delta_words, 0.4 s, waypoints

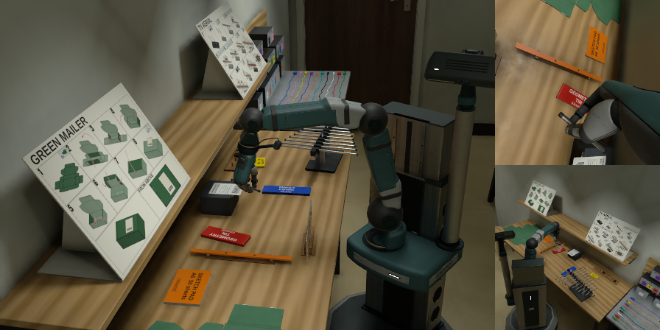R -42 859 1535, 22 87 45, -63 48 -61, 0, tips 15 38 124, 16 56 125, 7 45 62. Base. Camera 1025, -3 45 89, 100 7 0

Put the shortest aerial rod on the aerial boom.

R right 54 up 37 near 12 tipnear 3 cw 29 tipright 9t501508498i501493498m500500500
